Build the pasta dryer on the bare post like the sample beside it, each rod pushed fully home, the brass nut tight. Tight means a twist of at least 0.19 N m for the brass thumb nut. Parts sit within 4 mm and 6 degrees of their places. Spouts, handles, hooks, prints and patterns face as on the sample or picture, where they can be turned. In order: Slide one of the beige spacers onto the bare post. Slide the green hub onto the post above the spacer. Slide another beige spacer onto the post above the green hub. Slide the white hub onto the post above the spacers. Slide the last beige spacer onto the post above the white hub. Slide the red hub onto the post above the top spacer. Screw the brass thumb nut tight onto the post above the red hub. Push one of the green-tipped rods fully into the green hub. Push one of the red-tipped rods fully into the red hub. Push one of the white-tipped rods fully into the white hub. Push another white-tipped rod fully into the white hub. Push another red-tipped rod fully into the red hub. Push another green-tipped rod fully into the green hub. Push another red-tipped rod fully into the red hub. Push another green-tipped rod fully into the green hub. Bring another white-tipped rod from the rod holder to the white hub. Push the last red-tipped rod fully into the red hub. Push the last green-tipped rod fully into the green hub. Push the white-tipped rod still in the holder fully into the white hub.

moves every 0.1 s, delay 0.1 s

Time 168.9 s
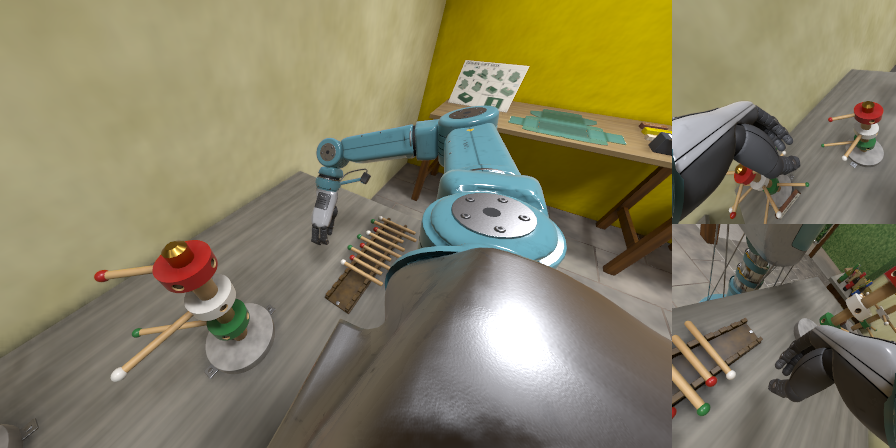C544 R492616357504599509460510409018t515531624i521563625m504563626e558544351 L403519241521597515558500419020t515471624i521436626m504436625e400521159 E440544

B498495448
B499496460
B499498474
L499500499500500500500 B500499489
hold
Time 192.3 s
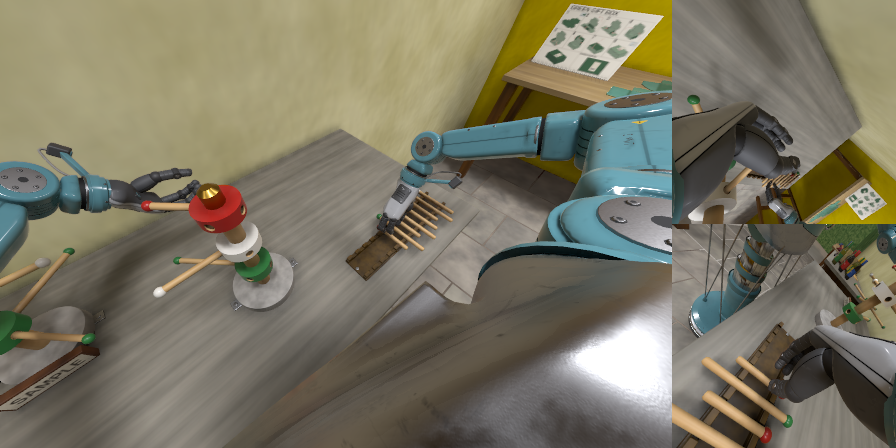C553 R539628344508599507427510433018t515530624i521563626m504563625e600544321 L417585344575500567502400498020t515471624i521436626m504436625e395561239 E464553

R500512500
R499522501e492503507
R499525501
R500520501
R501512499
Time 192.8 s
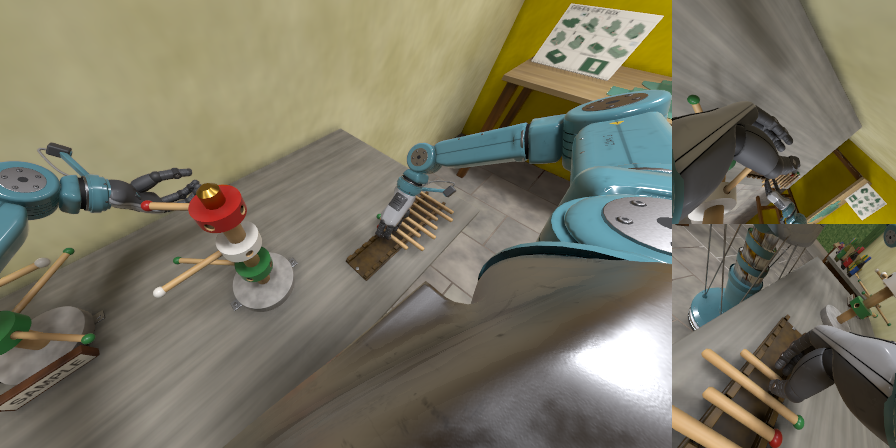C553 R539636344507599507427510433018t515530624i521563626m504563625e597545324 L417585343575500567502400498020t515471624i521436626m504436625e395561238 E464553

hold
hold
hold
hold
Rt500504500i500494499m500495500 L494494491499504498500
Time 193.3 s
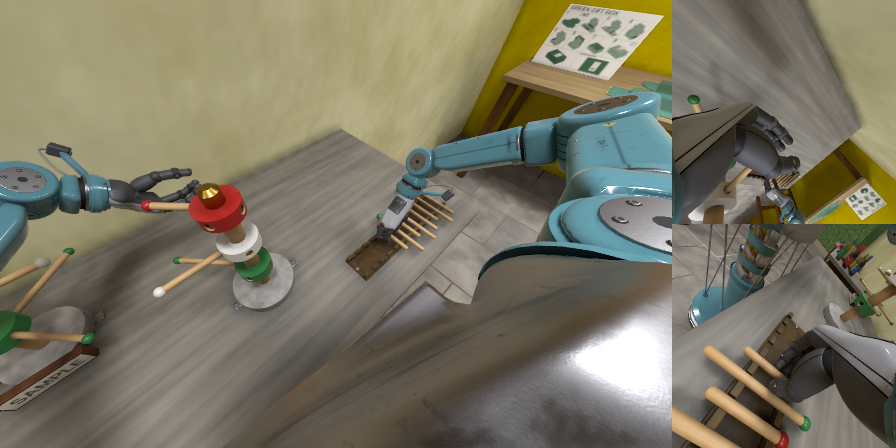C553 R539638344508599507427510433018t515530624i521563626m504563625e596546324 L417585344575500567502400498020t515471624i521436626m504436625e395561238 E464553

L486487481498508497500
Ri500495500m500495500 L479480472497512496500
Rt500503500i500501500m499500500 L477477466496514495500
Rt500503500m500501500 L477474462496516495500
R500498501t500499500i500498499m500499499 L481474459496516495500
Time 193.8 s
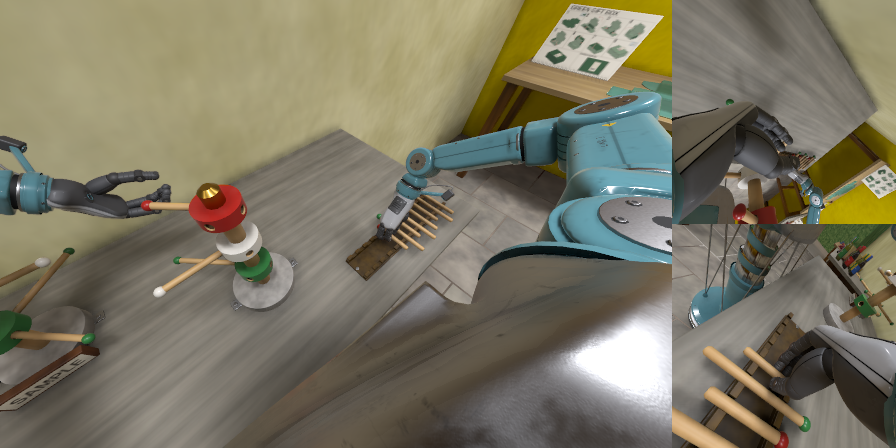C553 R539638344507599507427510433011t515534624i521560625m504560626e596546324 L409576330585498552496400503020t515471624i521436626m504436625e392557237 E464553

R500488500t500502499i500495499m500497499 L488476456498515495500e488488487
R499477499501499500500t501506498i499493499m500496499 L497478454499514494500e485495477
R495471496502496500500t501509497i499493498m500496499 L508481453501512495500
R490472492502492501500 L517486453502510496500
R484474487503488501500t499496502i500502501m500500501 L523490454502508496500
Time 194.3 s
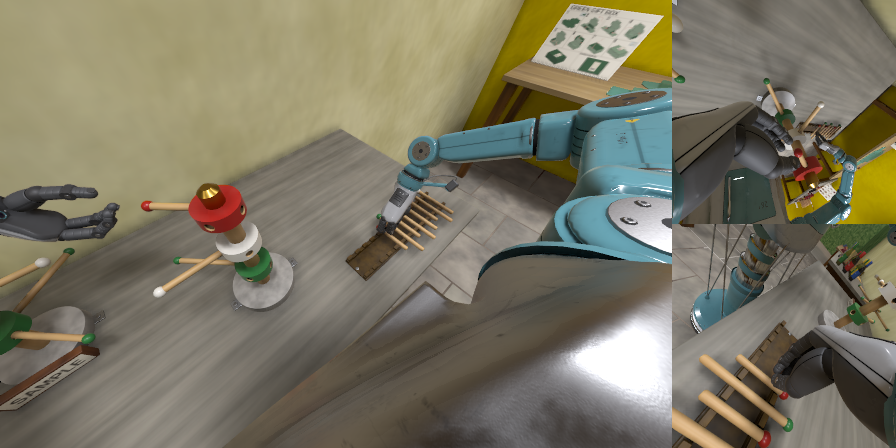C553 R537627342506599510431511428000t516541622i521553624m504556624e599543322 L408564302595490528488401506020t515471624i521436626m504436625e383554222 E464553

R479477483504484501500t499497503i501500502m500497501 L526493454503508495500
R477480480504482501500t499498502 L528496455503508495500
R476482480504482502500t500503500i500496500m500495500 L529500455502508495500e495508461
R477484482504483502500t500505500 L528504458502508496500e497506464
R486490489502489501500t500502500m500499500 L517504475501505497500
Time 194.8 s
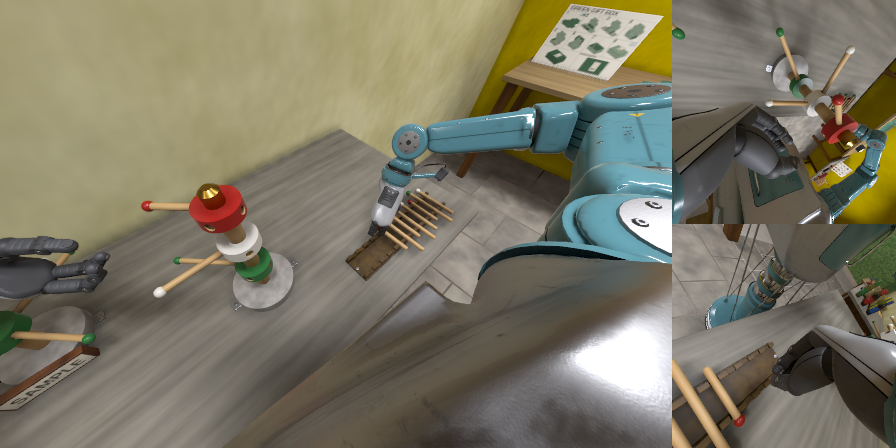C553 R526617334500598518453516413000t515539624i521552625m504552625e597542324 L422562280597482516481402504020t515471624i521436626m504436625e380559204 E464553

Rt501506498i500496499m500499499 L506502492
Rt501510496i499492497m500497498
Rt501509497i499493498m500497499
Rt500503499i500497499m500499500
L500500500
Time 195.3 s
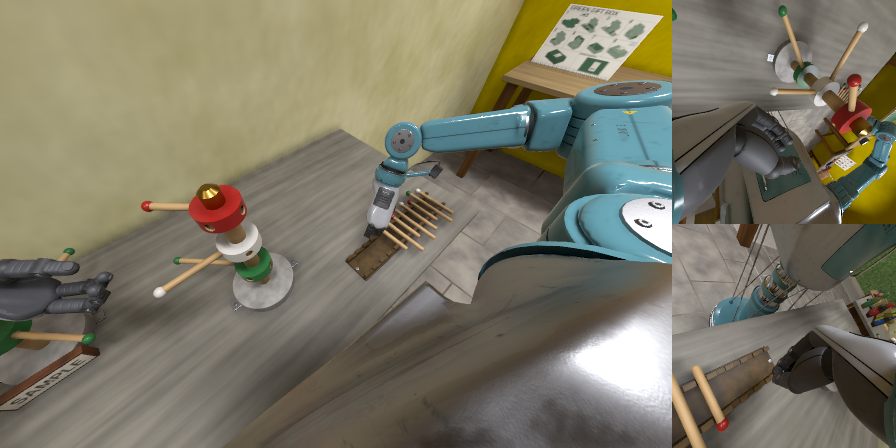C553 R524616332498598519459517410000t515542624i521551626m504550624e595542325 L424562276597480513480402504020t515471624i521436626m504436625e380560199 E464553

hold
Rt501502499
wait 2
R505502504499504500500
R510504508498508499500t501501500i499500500m500502501
R516506512497511499500t500495501i500506501m500508501
R519508516497514498500t500491500i500514501m500512500
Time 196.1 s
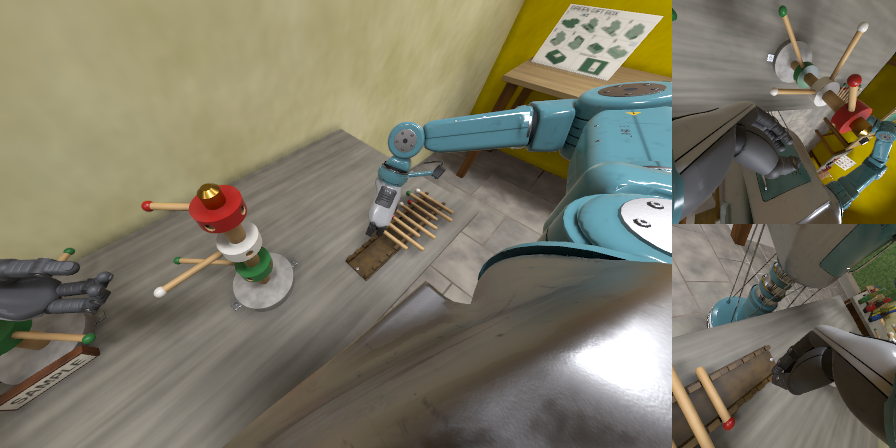C553 R526616333500599517454515412000t515541624i521551625m504550625e596542324 L424562276597480513480402504020t515471624i521436626m504436625e380560199 E464553

R520509517496516498500t500490500i500511500m500511500
R521510517496516499500
R519512515497514499500
R515514512497511499500
R508517507498506499500
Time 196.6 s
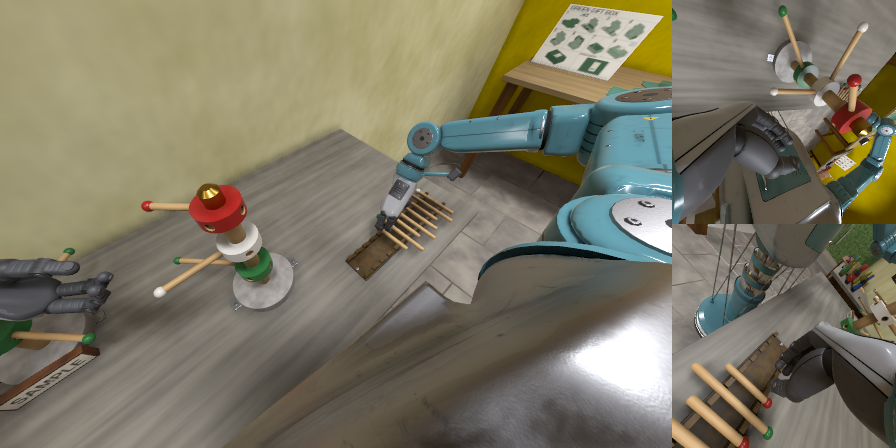C553 R537622342506599510432511427018t515530624i521563626m504563625e600542321 L424562276597480513480402504020t515471624i521436626m504436625e380560199 E464553

R503518503500503499500
R501512500
R501504500500500500500
R500500500
hold
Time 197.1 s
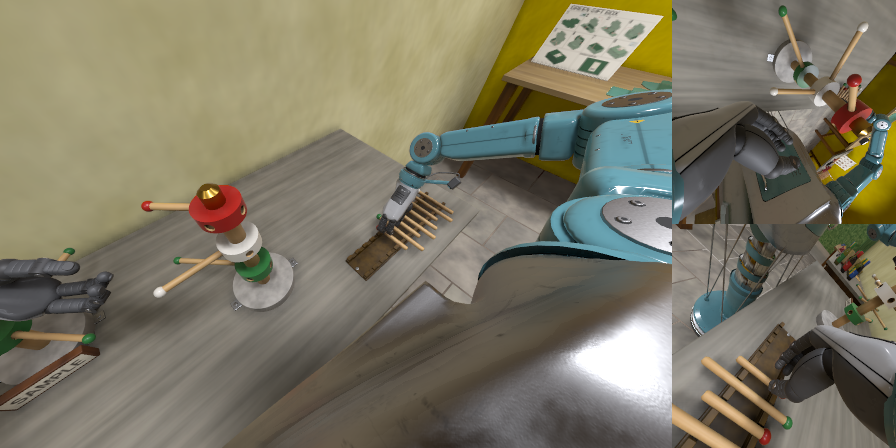C553 R539628344508599507428511431018t515530624i521563626m504563625e599544322 L424562276597480513480402504020t515471624i521436626m504436625e380560199 E464553

hold
hold
hold
R500512500
R499523500
R500525500500499500500
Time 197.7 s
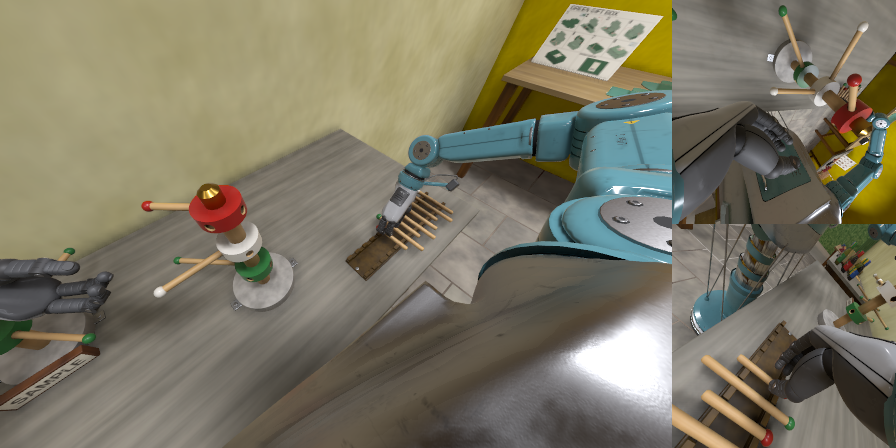C553 R539632344508599507428510431018t515530624i521563626m504563625e598544322 L424562276597480513480402504020t515471624i521436626m504436625e380560199 E464553

R500520500
R500512500
hold
hold
hold
Rt500504500i500494499m500495500 L508502491500502499500
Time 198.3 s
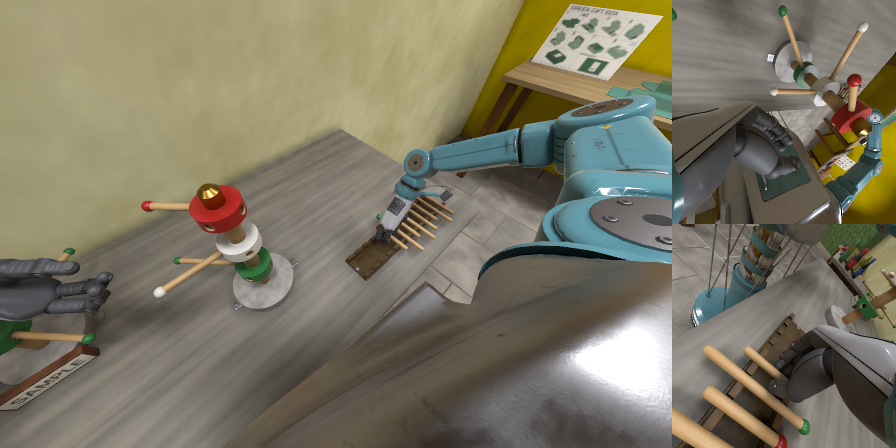C553 R539639344508599507429510431018t515530624i521563626m504563625e595547324 L424562276597480513480402504020t515471624i521436626m504436625e380560199 E464553

L516504481501504498500
Rt500504500i500494500m500495500 L523506472501505497500
Rt500504500i500496500m500495500 L527507469501506496500
Rt500499500i500501500m500495500 L526504477501506497500
R500498500t500502499i500498499m500499499 L521501488500504498500
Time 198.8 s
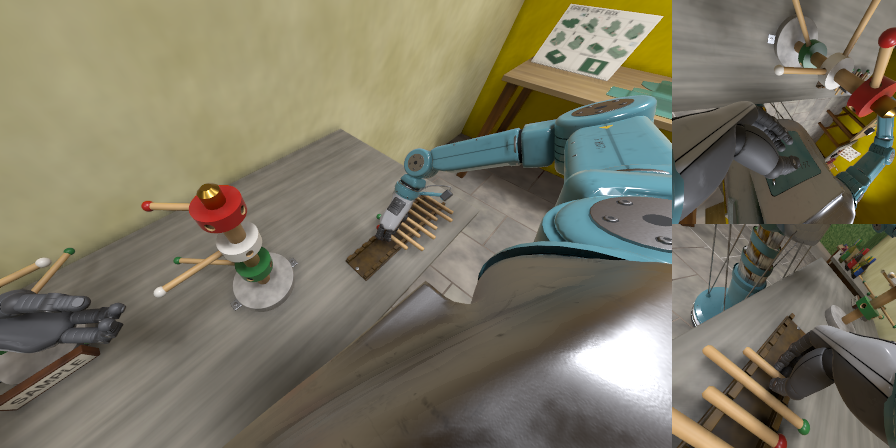C553 R539639344508599507429510431010t515533624i521558626m504558626e595547324 L434565265597476506476403504020t515471624i521436626m504436625e380562191 E464553

R500488500t501507498i500496499m500499499 L511500496
R500477500t501511497i500493498m500498498 L503500499
R496471496501497500500t501511497
R490472492502492501500i499493497m501496498
R483474487503487501500
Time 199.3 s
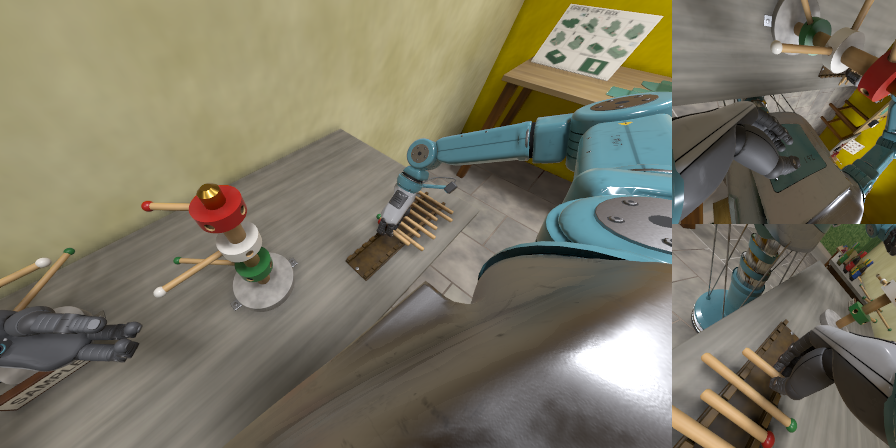C553 R538630343507599508430511430008t515534624i522557625m504557625e598545322 L439565262597474503474404505020t515471624i521436626m504436625e381563189 E464553

R479477483504484501500i499493498
R477480481504483502500
R476482480504482502500e492495508
R476483480504482502500
R476483481505482502500
